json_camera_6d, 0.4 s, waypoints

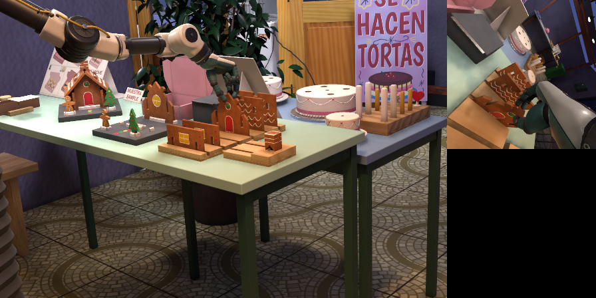R 12 -159 1948, 32 94 6, 69 -28 67, 20, tips 15 30 125, 24 64 126, 7 65 125, -10 40 66, -21 39 59. Base. Camera 536, -7 -96 -29
{"arm": {"position": [0.012, -0.159, 1.948], "rotation": [-0.652, 0.175, 0.737, 0.686, -0.278, 0.673], "gripper": 0.020, "thumb": [0.015, 0.030, 0.125], "index": [0.024, 0.064, 0.126], "middle": [0.007, 0.065, 0.125], "ring": [-0.010, 0.040, 0.066], "little": [-0.021, 0.039, 0.059]}, "base": [0.000, 0.000, 0.000]}

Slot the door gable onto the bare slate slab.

{"arm": {"position": [0.015, -0.153, 1.948], "rotation": [-0.650, 0.184, 0.737, 0.686, -0.275, 0.674], "gripper": 0.000, "thumb": [0.015, 0.038, 0.125], "index": [0.024, 0.053, 0.126], "middle": [0.007, 0.056, 0.125], "ring": [-0.010, 0.041, 0.066], "little": [-0.021, 0.039, 0.059]}, "base": [0.001, 0.001, 0.000]}
